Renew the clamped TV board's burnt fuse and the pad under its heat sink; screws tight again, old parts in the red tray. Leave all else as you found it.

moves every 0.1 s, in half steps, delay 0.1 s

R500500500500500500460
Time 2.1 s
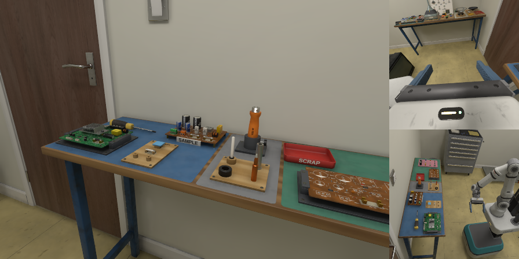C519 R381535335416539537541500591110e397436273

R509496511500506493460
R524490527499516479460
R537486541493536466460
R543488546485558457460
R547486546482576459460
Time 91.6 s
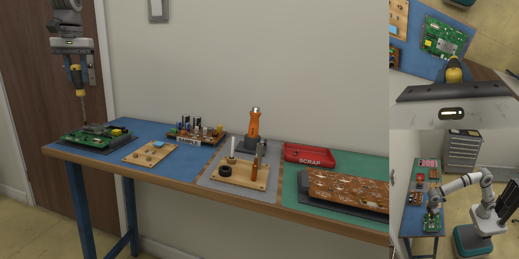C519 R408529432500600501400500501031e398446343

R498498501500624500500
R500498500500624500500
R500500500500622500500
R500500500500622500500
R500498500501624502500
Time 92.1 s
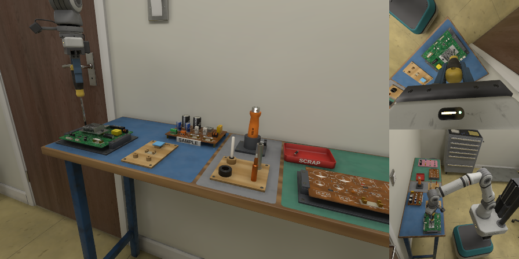C519 R407529432501600500455501589031e398446343

R500498500501624502500
R500500500500624500500
R500500500500624500500
R500500500500624500500
R502502499500624500500
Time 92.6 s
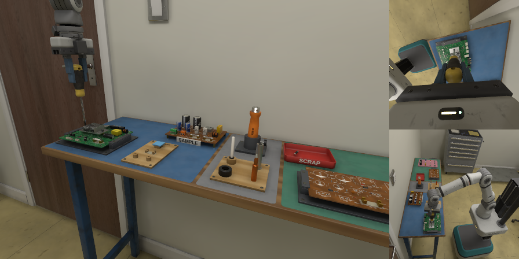C519 R407529432500600500559500581031e398447343

R500504500500616500500
R500512500500576500500
R500514500500522500500
R500510500500458500500
R500504500500408500500
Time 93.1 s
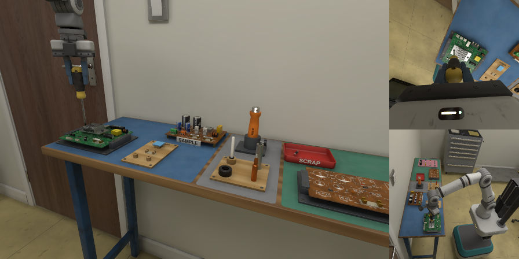C519 R408531432500600500598500518031e398447344

R500504500500380500500
R499504498499374498500
R499504498499374498500
R499504498499374498500
R502504499500374500500
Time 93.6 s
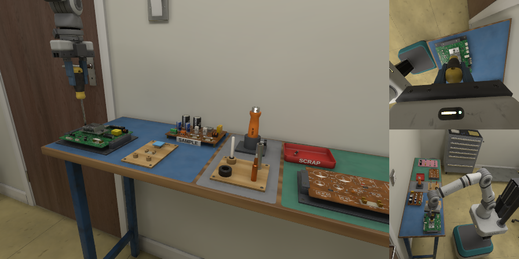C519 R407531432501600500542500591031e398447344

R502504499499374498500
R500504500499374498500
R500504500499374498500
R502504499499374498500
R502504499499374498500
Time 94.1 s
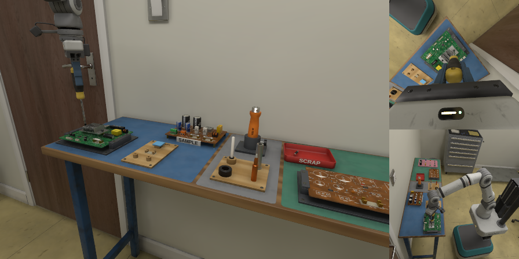C519 R407531432500600500439500579031e398447343

R502504499499374498500
R502504499499374498500
R502504499499374498500
R502504499499374498500
R502504499499374498500
